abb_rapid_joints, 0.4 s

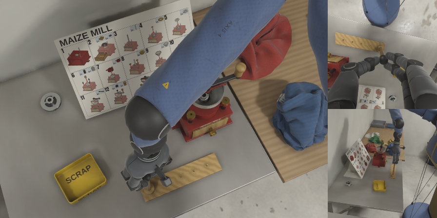R joints 110 22 -116 134 -60 0 106, 494 -12 191, -2 8 -100, -4 100 8, 11, tips 0 -17 176, 15 17 178, -15 14 177. Torso joints 765. Base. Camera 249 66 1213, 35 -19 -92, -50 -86 -1
MoveAbsJ [109.7,22.1,-116.2,134.4,-59.6,0.2,106.1], vmax, fine, tool0;
g_MoveTo 10.8;
Set_thumb [0.0,-17.5,175.7];
Set_index [15.2,17.4,177.8];
Set_middle [-15.2,14.4,177.4];
Set_torso [764.9];
Set_base [0.0,0.0,0.0];

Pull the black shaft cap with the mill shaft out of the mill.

MoveAbsJ [108.8,21.9,-116.6,134.1,-59.5,-0.8,105.8], vmax, fine, tool0;
g_MoveTo 0.0;
Set_thumb [0.0,-0.1,168.1];
Set_index [15.2,2.2,171.8];
Set_middle [-15.2,3.3,173.2];
Set_base [0.1,0.0,0.0];
